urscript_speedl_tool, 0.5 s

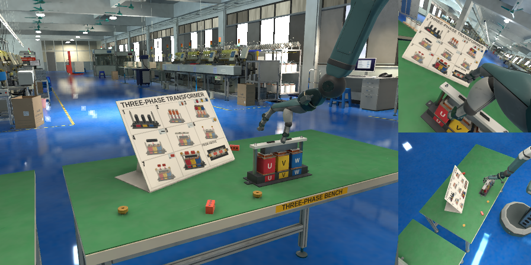R 238 245 1030, -35 94 4, -57 -25 78, 84, tips 15 -2 124, 24 96 127, 6 98 125. Base. Camera 416, 0 23 97, 100 1 0

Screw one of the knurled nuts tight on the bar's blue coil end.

speedl(in_tool([0.129, -0.057, 0.047, 0.34, -0.19, -0.50]), a=5)
rq_move(113)
set_thumb([0.000, 0.014, 0.000])
set_index([0.000, -0.023, 0.000])
set_middle([0.000, -0.022, 0.000])
set_base([0.000, 0.000, 0.000])
